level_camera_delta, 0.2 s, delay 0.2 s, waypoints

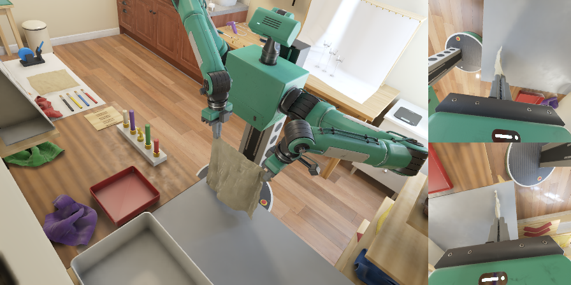R 102 639 745, 14 99 -9, 72 -3 70, 2. L 270 638 562, -11 98 14, -71 2 -71, 2. Base. Camera 1727, 10 67 74, 99 -14 0

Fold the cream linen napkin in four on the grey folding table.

R482552480506500493498 L482553480506500494498 B500500500
